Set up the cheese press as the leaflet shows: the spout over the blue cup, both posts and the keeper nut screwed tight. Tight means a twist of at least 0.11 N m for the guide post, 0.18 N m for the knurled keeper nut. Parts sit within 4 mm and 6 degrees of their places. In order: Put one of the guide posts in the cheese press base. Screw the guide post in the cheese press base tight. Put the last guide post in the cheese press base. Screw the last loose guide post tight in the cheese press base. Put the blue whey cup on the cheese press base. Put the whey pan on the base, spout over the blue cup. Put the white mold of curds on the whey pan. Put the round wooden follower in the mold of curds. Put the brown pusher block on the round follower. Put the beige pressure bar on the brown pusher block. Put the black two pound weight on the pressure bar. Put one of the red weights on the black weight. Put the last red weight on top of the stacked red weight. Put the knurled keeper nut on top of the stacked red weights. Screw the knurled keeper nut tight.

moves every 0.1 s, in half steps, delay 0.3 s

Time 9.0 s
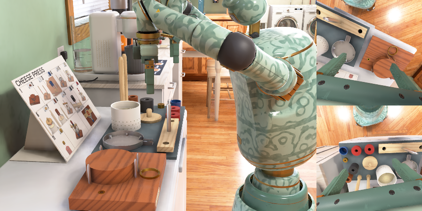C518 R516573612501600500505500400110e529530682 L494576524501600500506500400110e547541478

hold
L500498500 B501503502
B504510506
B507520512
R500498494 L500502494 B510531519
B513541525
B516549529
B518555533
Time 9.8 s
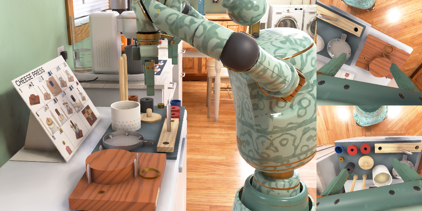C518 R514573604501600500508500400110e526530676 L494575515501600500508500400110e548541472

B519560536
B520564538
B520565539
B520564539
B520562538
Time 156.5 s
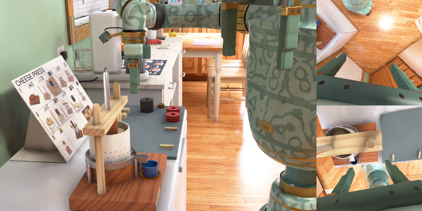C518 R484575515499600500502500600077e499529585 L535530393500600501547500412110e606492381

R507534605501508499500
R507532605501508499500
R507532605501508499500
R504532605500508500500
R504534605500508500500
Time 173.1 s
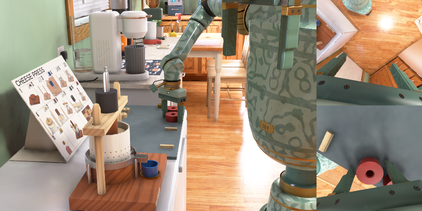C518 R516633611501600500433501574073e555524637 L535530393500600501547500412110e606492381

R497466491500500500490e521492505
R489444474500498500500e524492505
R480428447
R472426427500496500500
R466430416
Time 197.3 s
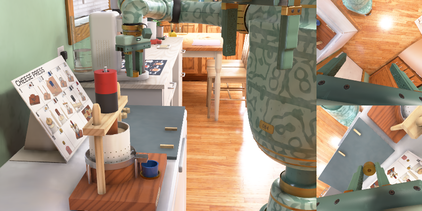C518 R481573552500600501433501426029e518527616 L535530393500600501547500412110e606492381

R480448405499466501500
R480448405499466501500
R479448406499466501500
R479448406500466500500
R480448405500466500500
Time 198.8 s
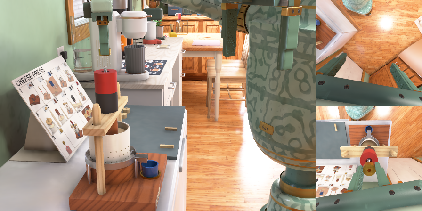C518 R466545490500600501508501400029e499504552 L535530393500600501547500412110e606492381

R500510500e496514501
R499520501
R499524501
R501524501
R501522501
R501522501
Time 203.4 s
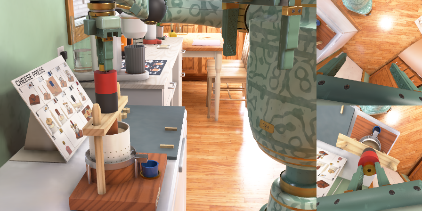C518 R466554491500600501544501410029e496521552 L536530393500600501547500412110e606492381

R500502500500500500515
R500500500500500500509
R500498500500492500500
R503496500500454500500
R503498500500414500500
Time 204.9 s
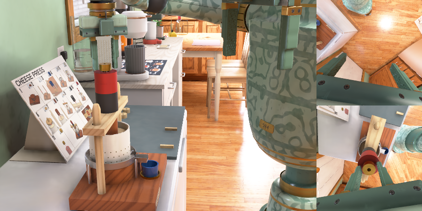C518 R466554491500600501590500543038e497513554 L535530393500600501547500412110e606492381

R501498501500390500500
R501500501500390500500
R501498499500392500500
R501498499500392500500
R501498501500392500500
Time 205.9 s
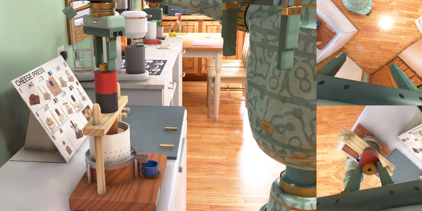C518 R466554491500600501424499564038e499505555 L535530393500600501547500412110e606492381

R501498501500390500500
R501498501499390499500
R501498501500390500500
R501498499500398500500
R501500499500436500500
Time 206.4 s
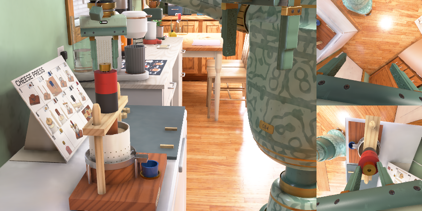C518 R466554491499600501404500470038e499503554 L535530393500600501547500412110e606492381

R501500501500476500500
hold
hold
hold
hold
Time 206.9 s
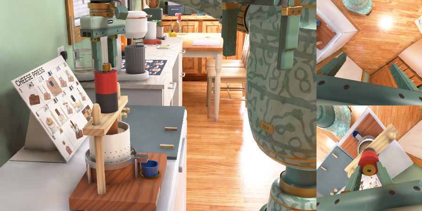C518 R466554491500600501437500422038e500502554 L535530393500600501547500412110e606492381

R500500500500500500462
hold
R501500501
hold
R501500501500524500500
R501500501500566500500
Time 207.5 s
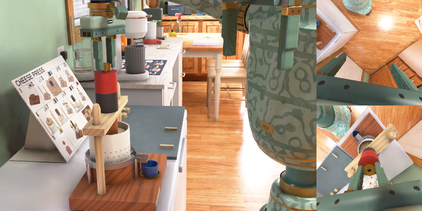C518 R466554491500600501437500422029e500502554 L535530393500600501547500412110e606492381

R501500501500596500500
R501500501500606500500
R501500501500606500500
R501500501500606500500
R501500501500608500500
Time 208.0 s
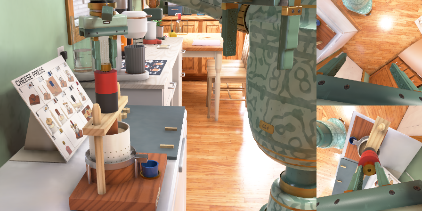C518 R466554491499600501407500462029e499502555 L535530393500600501547500412110e606492381

R501500501500608500500e496514501
R501500501500606500500
R501500501500608500500
R501500501500608500500
R501500501500608500500
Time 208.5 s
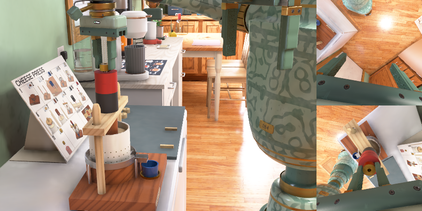C518 R466554491500600501417499556029e499505555 L535530393500600501547500412110e606492381

R501500501500606500500
R501500501500606500500
R503500500500608500500
R503500500500608500500e494518500
R501500501500606500500
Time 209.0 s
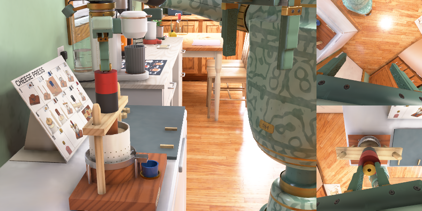C518 R466554491500600501500499600029e498508555 L535530393500600501547500412110e606492381

R500500500500606500500
R500500500500606500500
R503500500501606501500
R501500501500606500500
R500500500500608500500
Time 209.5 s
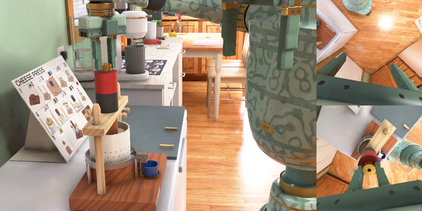C518 R466554491500600501583499556029e497511555 L535530393500600501547500412110e606492381

R500500500500608500500
R500500500500606500500e497524494
R501500501500608500500
R501500501500608500500
R500500500500584500500
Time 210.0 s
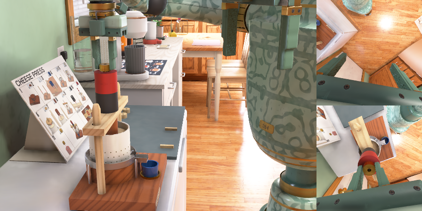C518 R466555491500600501593500463029e496515554 L535530393500600501547500412110e606492381

R500500500500542500500
hold
hold
R500500500500500500514
R500498500500492500509
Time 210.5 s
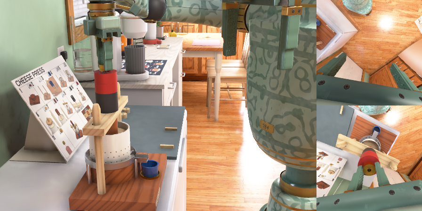C518 R466555491500600501549501413029e496519553 L535530393500600501547500412110e606492381

R501498499500454500500
R501498499499414501500
R501498501499394501500
R501498501500390500500
R501498501500392500500
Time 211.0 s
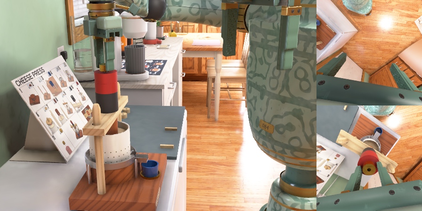C518 R466555490500600501567501425038e496519553 L535530393500600501547500412110e606492381

R501498501500392500500
R501498501500390500500
R500498500500390500500
R500498500500390500500
R501500501500390500500
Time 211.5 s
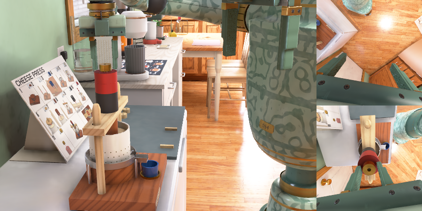C518 R466554491500600501599500515038e497514554 L535530393500600501547500412110e606492381

R501500501499392501500
R501498501499392501500
R500498500500390500500e503492500
R501498499500390500500
R501500499500390500500
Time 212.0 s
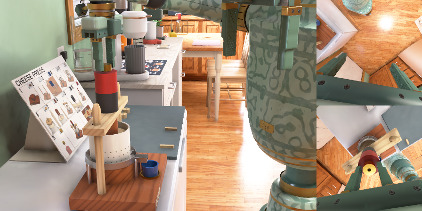C518 R466555491500600501540499591038e497509555 L535530393500600501547500412110e606492381

R501498501500392500500
R501498501500392500500
R501500501500392500500
R501500501500390500500
R500498500500390500500
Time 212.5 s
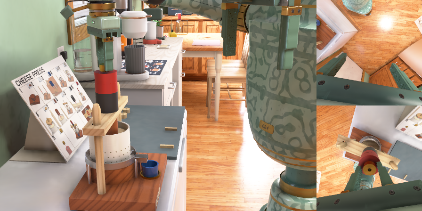C518 R466554491500600501445499584038e498506554 L535530393500600501547500412110e606492381

R501498501500390500500
R501500501500390500500
R500500500500390500500
R500500500500390500500
R501498501500390500500
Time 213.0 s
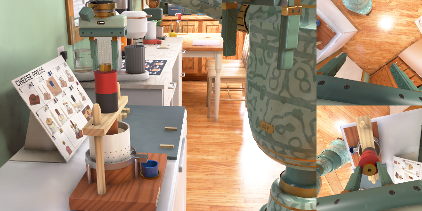C518 R466555491500600501400500499038e499503554 L535530393500600501547500412110e606492381

R501498501501398499500
R501498501500436500500
R501498499500476500500
hold
hold
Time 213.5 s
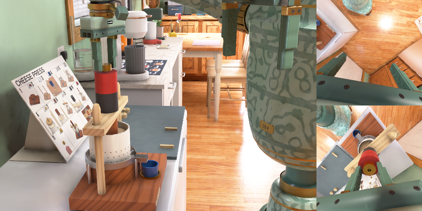C518 R466555491500600501443501418038e500501554 L535530393500600501547500412110e606492381

R501500501
hold
R501500501500500500462
R501500501
R501500501500524500500
R501500501500566500500e497512506
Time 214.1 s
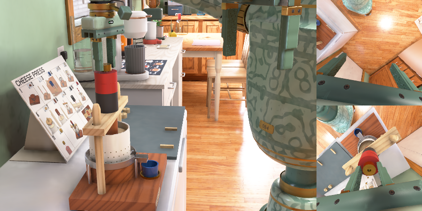C518 R466555491499600501447501415038e500501554 L535530393500600501547500412110e606492381

R501500501500598500500
R501500501500608500500
R501500501500608500500
R501500501500608500500
R501500501500608500500
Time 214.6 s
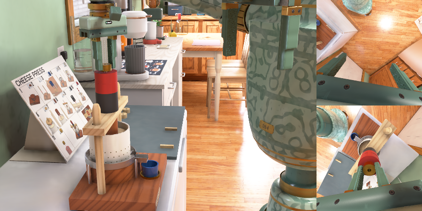C518 R466555491500600501417500444028e499503554 L535530393500600501547500412110e606492381

R501500501499608501500
R501500501499608501500
R501500501500608500500
R501500501500610500500
R501500501500610500500
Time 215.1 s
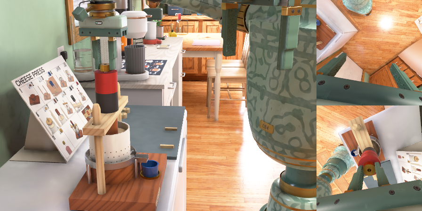C518 R466555491500600501408500538028e499505555 L535530393500600501547500412110e606492381

R501500501500608500500
R501500501501608501500e496520501
R501500501501608501500
R501500501500608500500
R501500501500608500500
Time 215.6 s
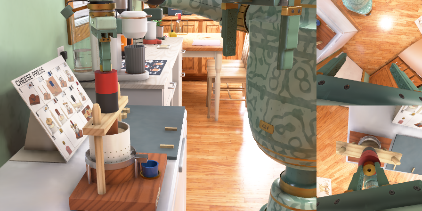C518 R466555491500600501482500598028e498507555 L535530393500600501547500412110e606492381

R501500501500608500500
R501500501500608500500
R500500500500608500500
R500500500500608500500
R501500501500608500500
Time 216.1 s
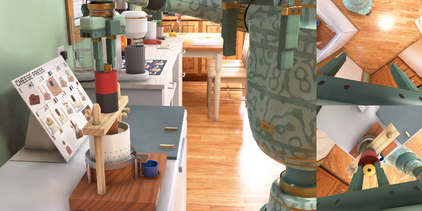C518 R466555491500600501572500570028e497511555 L535530393500600501547500412110e606492381

R501500501500608500500
R501500501500608500500
R500500500500608500500
R500500500500608500500
R500500500500584500500
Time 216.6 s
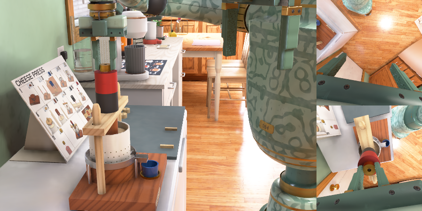C518 R466555491500600501598500478028e496515554 L535530393500600501547500412110e606492381

R501500501500542500500
R501500501500512500500
hold
hold
R501500501500500500514
